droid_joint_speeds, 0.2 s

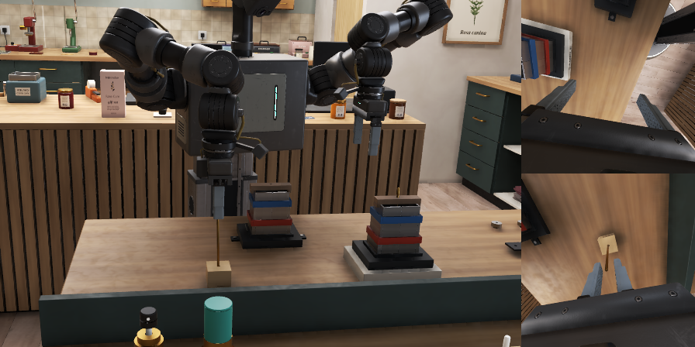R joints 119 21 -124 86 -69 29 75, 590 -230 166, 0 0 -100, 97 -23 0, 22. L joints 135 31 -113 125 -69 32 81, 421 210 242, 0 0 -100, -98 19 0, 110. Torso joints 734. Base. Camera 1691 -568 596, -89 35 -29, 35 93 4

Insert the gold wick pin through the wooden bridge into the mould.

[-0.02, 0.00, 0.00, 0.00, 0.01, -0.01, 0.00, 0.85, -0.01, -0.01, 0.00, -0.02, 0.00, 0.00, -0.01, 0.00, 0.000, 0.000, 0.000, 0.00]
